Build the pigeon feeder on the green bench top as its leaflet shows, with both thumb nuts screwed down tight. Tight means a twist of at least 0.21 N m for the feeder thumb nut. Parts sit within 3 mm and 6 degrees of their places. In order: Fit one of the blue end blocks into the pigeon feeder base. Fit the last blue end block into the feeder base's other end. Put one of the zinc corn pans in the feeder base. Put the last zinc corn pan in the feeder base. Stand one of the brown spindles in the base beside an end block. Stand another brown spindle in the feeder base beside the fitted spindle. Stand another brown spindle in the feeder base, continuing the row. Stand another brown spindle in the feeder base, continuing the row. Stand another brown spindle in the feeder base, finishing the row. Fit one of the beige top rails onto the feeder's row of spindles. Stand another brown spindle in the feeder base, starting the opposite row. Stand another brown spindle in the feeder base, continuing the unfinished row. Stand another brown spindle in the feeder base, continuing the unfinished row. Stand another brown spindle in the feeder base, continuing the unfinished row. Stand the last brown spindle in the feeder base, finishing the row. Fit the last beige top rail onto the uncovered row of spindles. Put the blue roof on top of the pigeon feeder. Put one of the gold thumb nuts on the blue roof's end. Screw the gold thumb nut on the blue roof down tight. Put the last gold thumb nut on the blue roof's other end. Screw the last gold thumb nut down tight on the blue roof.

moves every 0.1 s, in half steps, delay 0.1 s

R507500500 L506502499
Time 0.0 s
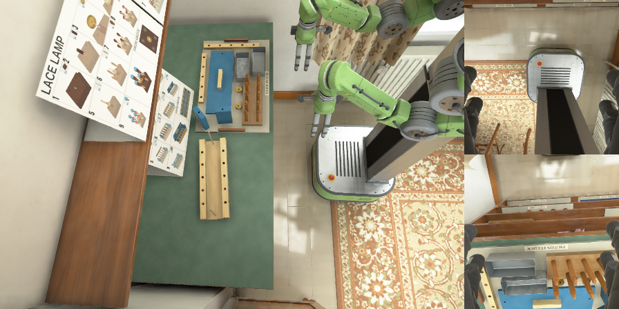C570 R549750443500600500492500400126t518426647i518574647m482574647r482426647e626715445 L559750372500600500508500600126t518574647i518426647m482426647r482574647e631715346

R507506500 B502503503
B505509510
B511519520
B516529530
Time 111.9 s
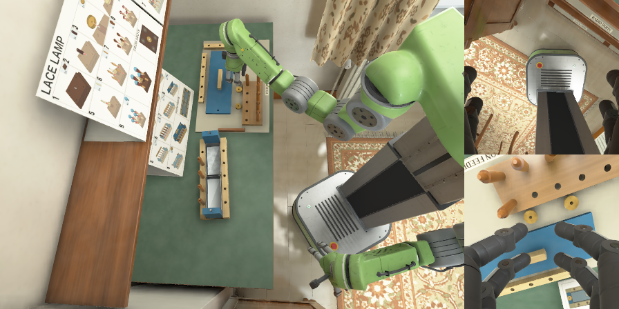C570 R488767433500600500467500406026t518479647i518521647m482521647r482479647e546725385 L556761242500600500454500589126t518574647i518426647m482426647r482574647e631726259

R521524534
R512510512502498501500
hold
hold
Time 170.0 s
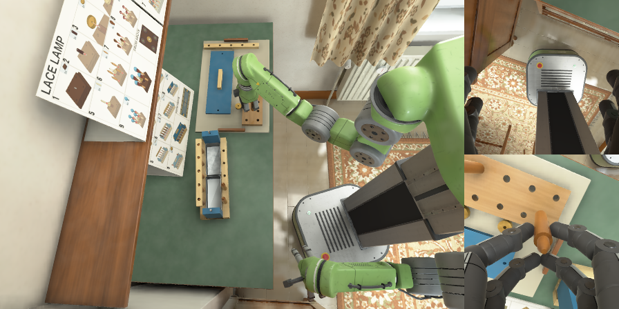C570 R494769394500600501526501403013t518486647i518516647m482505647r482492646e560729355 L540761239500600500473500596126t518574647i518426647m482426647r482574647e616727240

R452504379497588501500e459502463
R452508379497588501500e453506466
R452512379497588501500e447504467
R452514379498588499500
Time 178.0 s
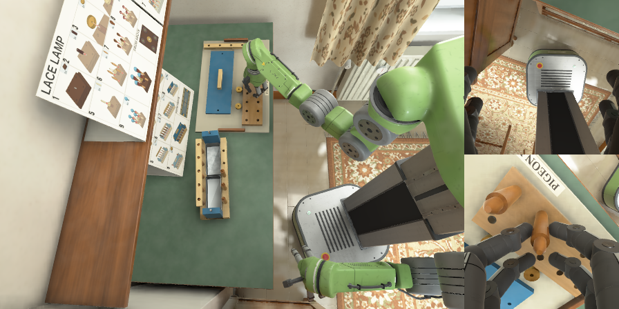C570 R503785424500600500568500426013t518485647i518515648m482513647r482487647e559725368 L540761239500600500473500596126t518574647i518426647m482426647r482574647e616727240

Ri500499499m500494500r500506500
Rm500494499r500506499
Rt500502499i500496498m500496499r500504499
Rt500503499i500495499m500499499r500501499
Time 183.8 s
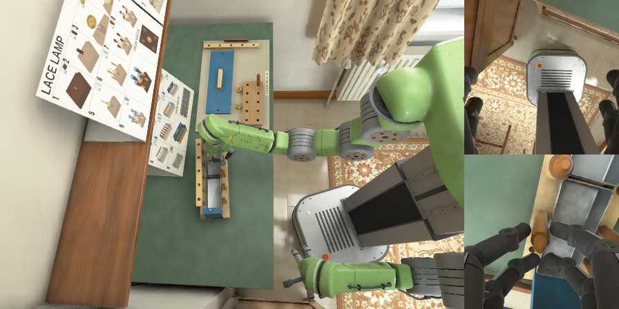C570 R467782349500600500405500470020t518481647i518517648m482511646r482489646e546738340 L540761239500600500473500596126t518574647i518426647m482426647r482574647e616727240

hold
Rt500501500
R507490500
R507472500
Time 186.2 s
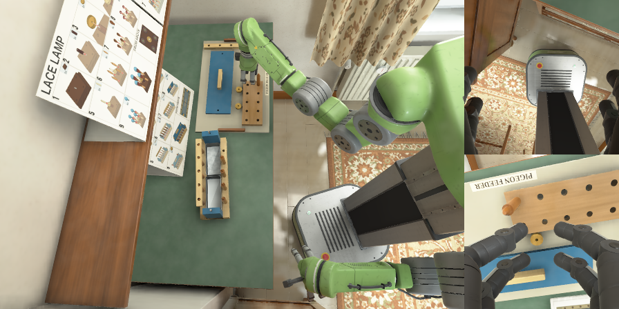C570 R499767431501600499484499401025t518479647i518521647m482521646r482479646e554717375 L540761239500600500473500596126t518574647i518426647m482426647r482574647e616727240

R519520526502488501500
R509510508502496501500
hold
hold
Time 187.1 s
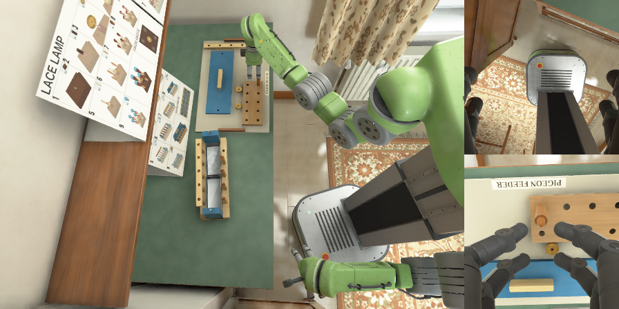C570 R503771438500600499495499400025t518479647i518521647m482521646r482479646e555718379 L540761239500600500473500596126t518574647i518426647m482426647r482574647e616727240

hold
hold
hold
R506520499
R504540498
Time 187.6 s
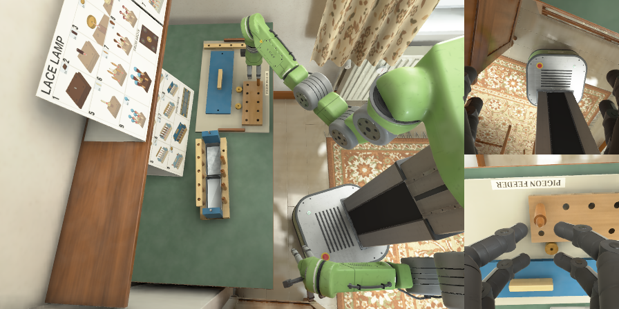C570 R503771438500600500495500400025t518479647i518521647m482521646r482479646e555717379 L540761239500600500473500596126t518574647i518426647m482426647r482574647e616727240

R504556498502498501500
R503556499
R504546498
R504532498
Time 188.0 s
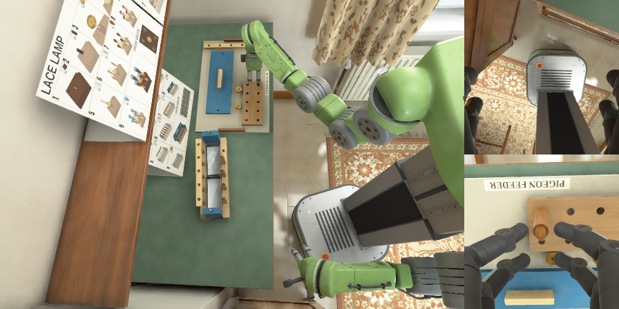C570 R503781438500600500496500400025t518479647i518521647m482521646r482479646e555722379 L540761239500600500473500596126t518574647i518426647m482426647r482574647e616727240

R504516498
hold
hold
Rt500503500i500497500m500498500r500502500
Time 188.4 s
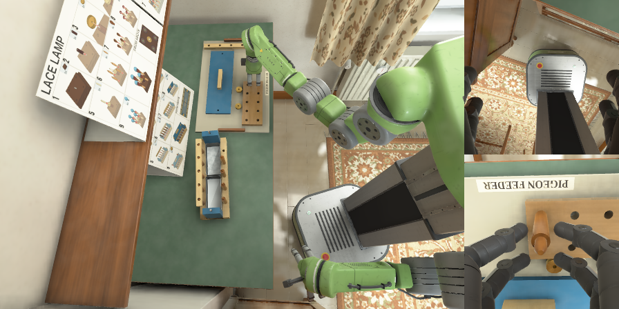C570 R503785438500600500496500400025t518479647i518521647m482521646r482479646e555724379 L540761239500600500473500596126t518574647i518426647m482426647r482574647e616727240

Rt500505500i500494500m500496500r500504500
Rt500505500
Rt500505500i500494500m500496500r500504500
Rt500505500i500494500m500496500r500504500
Rt500501500i500499500m500496501r500504501
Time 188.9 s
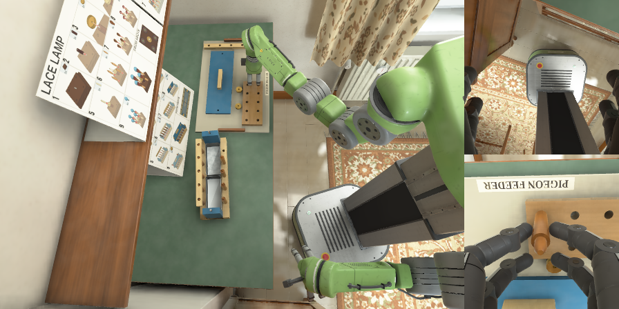C570 R503785438500600500496500400014t518485647i518515647m482517646r482483646e555724379 L540761239500600500473500596126t518574647i518426647m482426647r482574647e616727240

Rm500496500r500504500
Rt500499499m500495500r500505500
Rm500494500r500505500
Rr500505500
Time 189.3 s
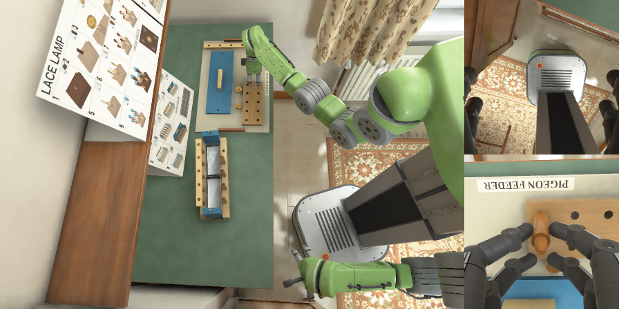C570 R503785438500600500496500400015t518484647i518515647m482512647r482488647e555724379 L540761239500600500473500596126t518574647i518426647m482426647r482574647e616727240

Rm500495500r500505500
Rm500495500r500505500
Ri500497499m500498499r500501499
Rt500502500i500496499r500501499
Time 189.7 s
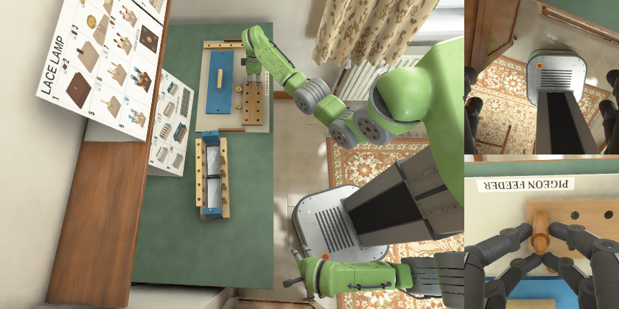C570 R503785438500600500496500400015t518484646i518515647m482507647r482493647e555724379 L540761239500600500473500596126t518574647i518426647m482426647r482574647e616727240

hold
Rm500499499
hold
hold
R506492499
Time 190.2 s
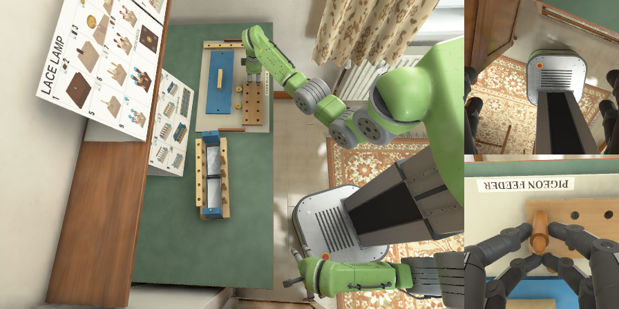C570 R503785438500600500496500400013t518484647i518514647m482507646r482493646e555724379 L540761239500600500473500596126t518574647i518426647m482426647r482574647e616727240

R506482499
R504476498
R503474495
R504464490500496500500
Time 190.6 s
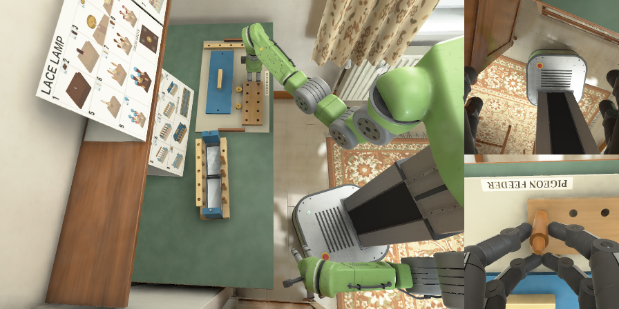C570 R503782438500600500496500400013t518484647i518514647m482507646r482493646e555723379 L540761239500600500473500596126t518574647i518426647m482426647r482574647e616727240

R500452481500492500500
R489442453500478500500
R478442421498462499500
R470452392498448499500
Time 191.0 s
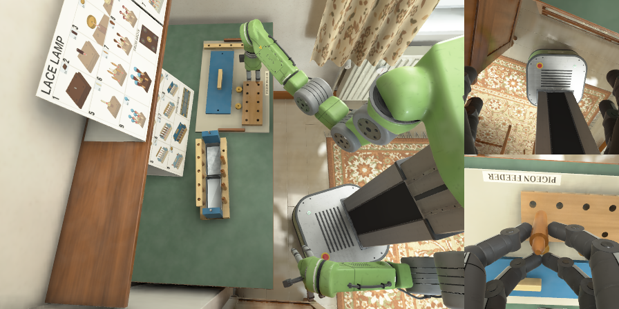C570 R501772432499600501506501400013t518484647i518514647m482507646r482493646e555720376 L540761239500600500473500596126t518574647i518426647m482426647r482574647e616727240

R466464376498440499500
R464478368501436498500
R464486368501434498500
R465492366498432499500
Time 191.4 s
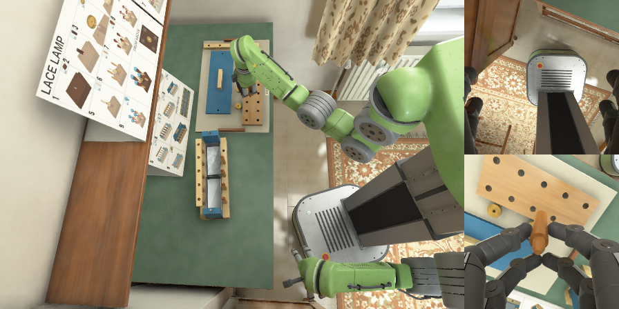C570 R492764405500600502551502414013t518484647i518514647m482507646r482493646e557718359 L540761238500600500473500596126t518574647i518426647m482426647r482574647e616727240

R465496366498432499500e481486446
R464500365500430500500e478494449
R464504365500428500500e470506453
R462514366500426500500e461516460
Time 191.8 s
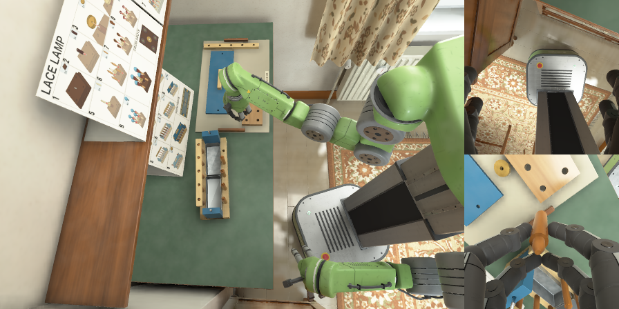C570 R484763381499600503582502443013t518484647i518514647m482507646r482493646e558717350 L540761239500600500473500596126t518574647i518426647m482426647r482574647e616726240

R457522375500426500500
R452538398498434499500
R450550425497444498500
R460552454496462500500
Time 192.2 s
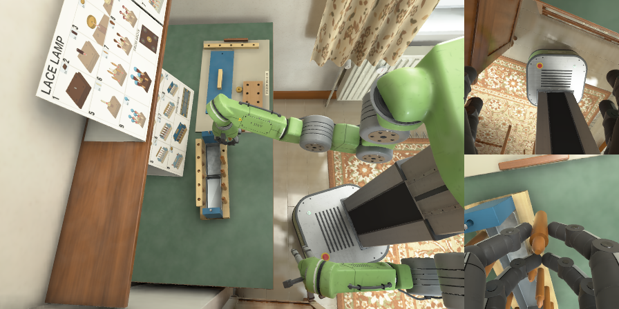C570 R474769358500600503599501489013t518484647i518514647m482507646r482493646e555720343 L540761238500600500473500596126t518574647i518426647m482426647r482574647e616727240

R472542476496476500500
R491524492
R501508498499496502500
hold
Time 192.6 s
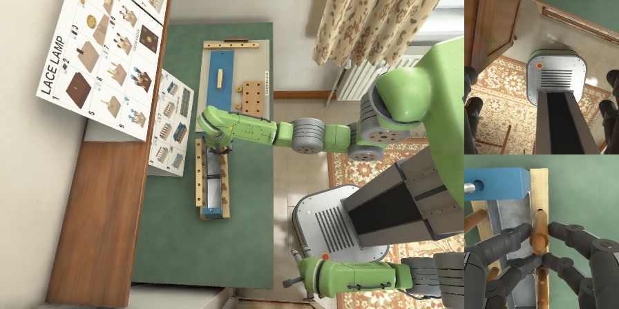C570 R468776353501600500600499504013t518484647i518514647m482507646r482493646e548721342 L539761239500600500473500596126t518574647i518426647m482426647r482574647e616727240

hold
hold
hold
R504502500
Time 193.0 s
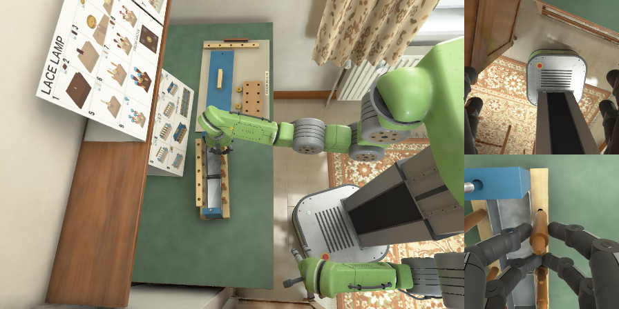C570 R468776353500600500600500504013t518484647i518514647m482507646r482493646e549722342 L540761238500600500473500596126t518574647i518426647m482426647r482574647e616727240

R505502503
hold
hold
hold
